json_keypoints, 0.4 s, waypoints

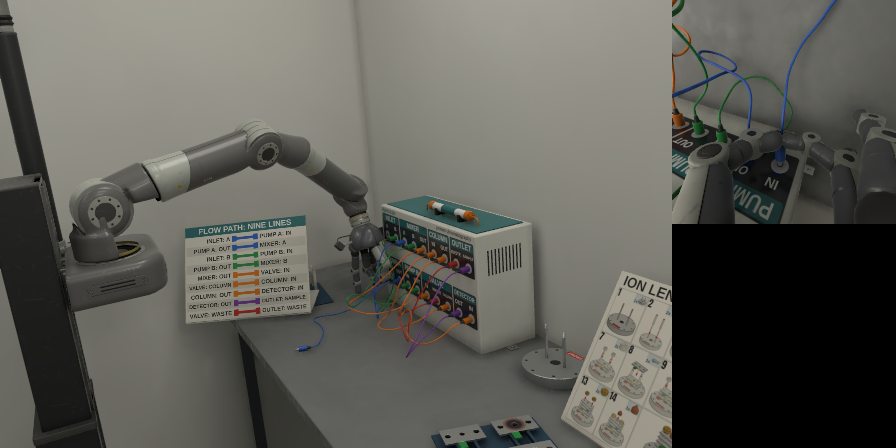R 765 119 72, 9 -34 -94, -6 94 -34, 0, tips 0 -14 159, 30 97 175, 0 6 161, -30 96 175. Base. Camera 29 -1414 689, 36 90 -25, 91 -40 -11
{"arm": {"points": [754.1, 159.2, 184.1, 765.7, 109.2, 75.2, 764.5, 128.0, 68.3], "thumb": [0.0, -13.9, 158.6], "index": [30.3, 97.3, 175.1], "middle": [0.0, 6.1, 161.0], "ring": [-30.3, 96.2, 175.3]}, "base": [0.0, 0.0, 0.000]}

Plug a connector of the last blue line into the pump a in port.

{"arm": {"points": [743.1, 160.8, 191.2, 767.7, 113.1, 83.4, 766.0, 131.8, 76.6], "thumb": [0.0, -6.5, 154.2], "index": [30.3, 95.6, 175.7], "middle": [0.0, -5.8, 153.6], "ring": [-30.3, 95.2, 176.3]}, "base": [0.2, 0.0, 0.000]}
